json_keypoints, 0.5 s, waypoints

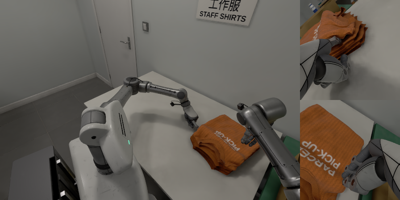R 647 -133 198, -34 1 -94, 94 0 -34, 0, tips 17 43 134, 25 54 135, 6 54 134, -11 55 131. L 629 182 8, 0 -10 -99, -3 99 -10, 0, tips 27 -86 102, 29 -156 104, 6 -43 72, -11 -40 63. Base. Camera 52 -257 792, 40 67 -63, 85 -53 -2
{"right": {"points": [687.6, -133.7, 310.7, 637.8, -133.0, 201.1, 656.6, -133.0, 194.4], "thumb": [17.3, 42.8, 133.6], "index": [24.8, 54.2, 135.2], "middle": [6.3, 54.0, 134.4], "ring": [-11.5, 55.3, 131.1]}, "left": {"points": [628.7, 193.9, 127.4, 628.4, 191.5, 7.0, 629.0, 171.6, 9.0], "thumb": [27.3, -85.9, 102.2], "index": [28.9, -155.6, 103.8], "middle": [5.6, -43.4, 72.0], "ring": [-10.7, -40.3, 63.4]}, "base": [0.0, 0.0, 0.000]}

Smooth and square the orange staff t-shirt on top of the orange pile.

{"right": {"points": [687.6, -133.6, 310.7, 637.8, -132.8, 201.1, 656.6, -132.9, 194.4], "thumb": [16.6, 44.2, 132.9], "index": [24.7, 52.1, 134.8], "middle": [5.9, 53.7, 134.5]}, "left": {"points": [620.9, 193.3, 127.4, 621.2, 191.7, 7.0, 621.8, 171.8, 8.9], "thumb": [27.0, -85.8, 102.5], "index": [29.2, -155.3, 104.0], "middle": [5.6, -42.9, 70.6], "ring": [-10.6, -40.4, 63.3]}}
